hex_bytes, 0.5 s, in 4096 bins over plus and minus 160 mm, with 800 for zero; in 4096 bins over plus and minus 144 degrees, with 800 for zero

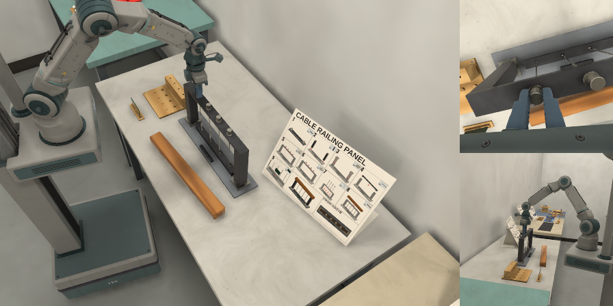R -121 978 1104, 1 100 0, 36 0 -93, 16. Base. Camera 1220, 0 77 63, 100 0 0

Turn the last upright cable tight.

8017FB8017FC800B31EF3800800800
